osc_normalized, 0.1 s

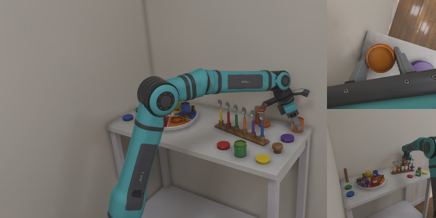R 351 -799 892, -8 -39 -92, -98 20 0, 51. Base. Camera -1040 -204 1690, 91 -2 -42, -7 -99 -11

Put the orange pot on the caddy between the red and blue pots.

[0.000, 0.000, 0.000, 0.000, 0.000, 0.000, 0.29, 0.000, 0.000, 0.000]
